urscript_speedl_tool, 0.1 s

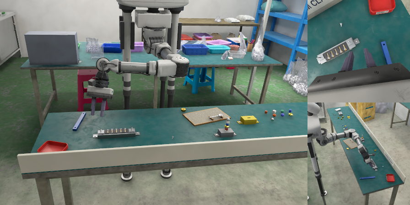R -238 563 1004, -9 88 -47, -99 -5 11, 32. Base. Camera 1502, 2 44 90, 100 -4 0

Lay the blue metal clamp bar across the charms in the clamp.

speedl(in_tool([-0.083, 0.187, -0.050, 0.06, -0.71, -0.15]), a=5)
rq_move(181)
set_base([0.000, 0.000, 0.00])
